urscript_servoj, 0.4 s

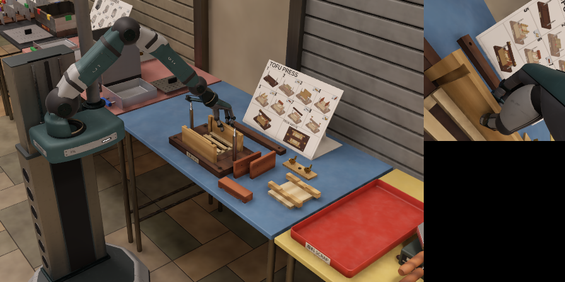R joints -73 41 100 1 -25, 243 593 911, 26 -1 -97, -4 100 -2, 11, tips 15 33 125, 21 59 125, 3 58 125. Torso joints 653. Base. Camera 1703 -621 1965, -68 53 -51, 62 78 -1
servoj([-1.2727, 0.7133, 1.7373, 0.0236, -0.4301])
rq_move(225)
set_thumb([0.015, 0.033, 0.125])
set_index([0.021, 0.059, 0.125])
set_middle([0.003, 0.058, 0.125])
set_torso([0.653])
set_base([0.000, 0.000, 0.0000])

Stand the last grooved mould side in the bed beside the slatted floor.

servoj([-1.2727, 0.7232, 1.7336, 0.0185, -0.4302])
rq_move(255)
set_thumb([0.015, 0.040, 0.123])
set_index([0.021, 0.055, 0.124])
set_middle([0.003, 0.056, 0.124])
set_base([0.000, 0.000, -0.0005])
